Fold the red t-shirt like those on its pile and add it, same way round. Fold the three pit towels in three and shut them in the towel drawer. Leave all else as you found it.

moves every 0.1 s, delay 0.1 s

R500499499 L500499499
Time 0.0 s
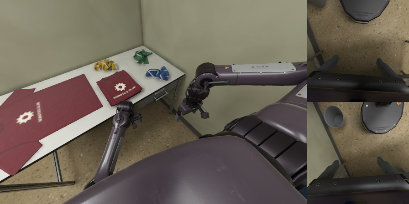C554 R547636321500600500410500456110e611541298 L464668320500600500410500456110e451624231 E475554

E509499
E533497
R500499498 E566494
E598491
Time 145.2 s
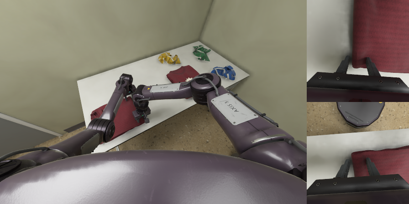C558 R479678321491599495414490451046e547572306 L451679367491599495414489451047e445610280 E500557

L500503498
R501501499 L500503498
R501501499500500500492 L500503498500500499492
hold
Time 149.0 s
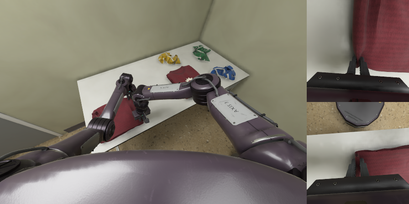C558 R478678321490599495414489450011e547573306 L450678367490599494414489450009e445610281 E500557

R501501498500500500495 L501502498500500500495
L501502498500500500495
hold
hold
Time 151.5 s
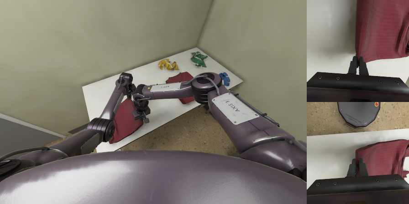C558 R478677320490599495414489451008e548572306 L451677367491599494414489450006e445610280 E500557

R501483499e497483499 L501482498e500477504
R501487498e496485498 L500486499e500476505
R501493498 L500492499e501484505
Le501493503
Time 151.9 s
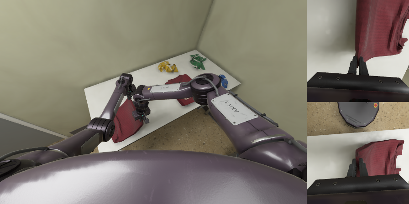C558 R478679320490599495414489451008e547573305 L450679367490599494414489450006e445610280 E500557

hold
hold
hold
hold
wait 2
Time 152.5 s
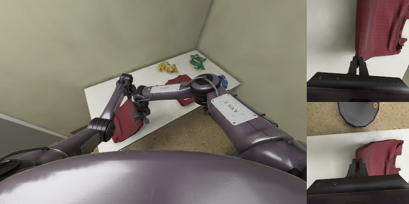C558 R478679320490599495414489451008e547573305 L451679367490599494414489450006e445610280 E500557

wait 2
R501497499500500499500 L501497499501500500500
R503489500501499498500 L503489499502500498500
R505480501503499496500 L504480500502499496500
R507475502503499495500 L505475500503499495500
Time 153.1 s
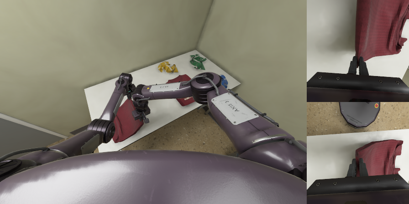C558 R479676321493600496414492450008e547572305 L451676367493600496414492450006e445611279 E500557

R507475501503499495500 L505475500503499495500
R507475501503499495500 L505476500503499495500
R507475502503499495500 L505475501503499495500
R506475502502499495500 L505475501503499496500
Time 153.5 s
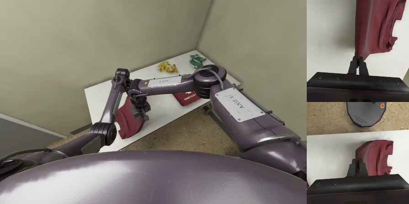C558 R482665322500600501414501448008e547565307 L453665368501600501415501448006e447613276 E500557

R506476501502499495500 L505475501503499496500
R507476501503498495500e495480501 L505476501503499495500
R507475502503498495500e492476501 L506475501503499495500
R507475502503499495500e491473500 L505475501503499495500
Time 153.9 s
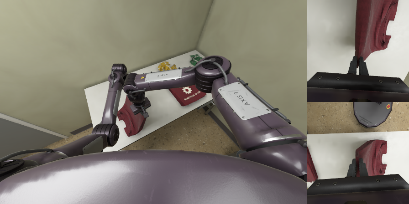C558 R484653323508599506416510446008e545555308 L455654369509599506416511447006e451613275 E500557

R508476502503498495500e492472499 L505476501503498495500
R510477504504497495500e492472497 L506476501503497496500e505498504
R511478506504496494500e493473496 L505477501504496496500e504501504
R512477507504496494500e494473495 L505477501504496495500
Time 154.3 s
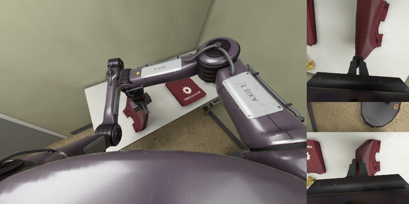C558 R488643326516598512420520444008e542542307 L457643370515598512419519444006e454613275 E500557

R512477507504496495500e494472494 L506477501504496495500
R512478506504496495500e494473493 L506477501504495495500
R511477506504496495500e496477493 L505477501504495495500
R512477506504495495500e499481494 L505478501504496495500
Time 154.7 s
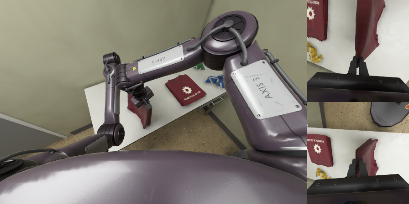C558 R492635329521596518424528441007e540533305 L459635371521596518424528441006e456612275 E500557

R512477506504495495500e498480493 L505478501504496495500
R512477507504496495500e495477490 L505477502504496495500
R511478506503496495500e496479490 L505477502504495495500
R511478507504496495500 L505477501504495495500
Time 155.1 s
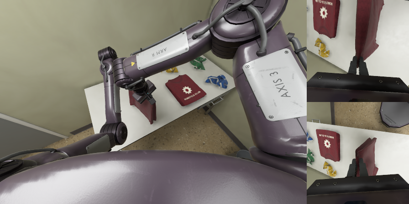C558 R497625332527593525431537438007e539522301 L460625372527593525431537438006e459611276 E500557

R512478507504495495500 L505478501504495496500e501496505
R513483509504494496500 L505483500503494497500e498498503
R514488511503492497500 L505487499503493497500e498500501
R514490512503492498500 L506489499503492498500e499501499
